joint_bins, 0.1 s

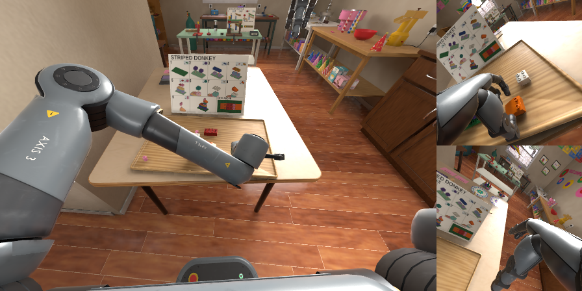R joints 109 65 -66 62 -102 95 -145, 644 -242 1152, 0 0 -100, 95 -30 0, 96, tips 17 -13 122, 29 106 123, 6 107 125, -18 107 121. L joints 102 28 -103 116 54 -75 122, 476 -113 755, 1 -1 -100, -100 -3 -1, 25, tips 17 -18 108, 27 -75 109, 6 -44 75, -13 -40 67. Torso joints 469. Base. Camera 130 -4 1223, 68 -3 -73, -5 -100 0

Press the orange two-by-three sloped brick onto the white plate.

128 128 128 128 128 128 128 255 128 128 128 128 128 128 128 128 128 128 128 128 127 127 127 127 126 128 129 67 128 128 128 128 128 128 128 128 128 128 128 128 128 128 128 128
